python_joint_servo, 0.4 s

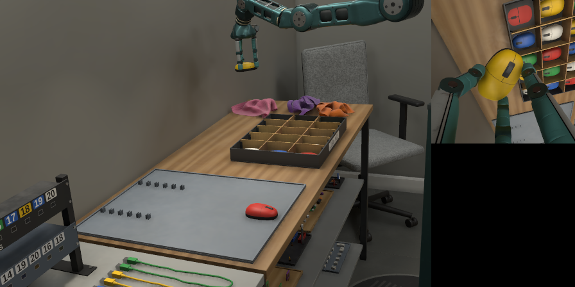R joints -1 76 34 -15 -78 -156, 721 -14 292, -9 3 -100, -90 42 9, 62, tips 0 -38 160, 34 20 164, -34 20 164. Torso joints 689. Base. Camera -702 1613 701, 67 -67 -32, -72 -69 -7
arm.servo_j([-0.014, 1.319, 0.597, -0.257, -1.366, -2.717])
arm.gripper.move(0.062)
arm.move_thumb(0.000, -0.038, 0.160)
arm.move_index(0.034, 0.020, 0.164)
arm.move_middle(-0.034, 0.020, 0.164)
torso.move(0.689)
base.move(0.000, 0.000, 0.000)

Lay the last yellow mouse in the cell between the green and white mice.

arm.servo_j([-0.092, 1.232, 0.609, -0.548, -1.546, -2.180])
arm.gripper.move(0.047)
arm.move_thumb(0.000, -0.028, 0.159)
arm.move_index(0.030, 0.018, 0.164)
arm.move_middle(-0.030, 0.019, 0.164)
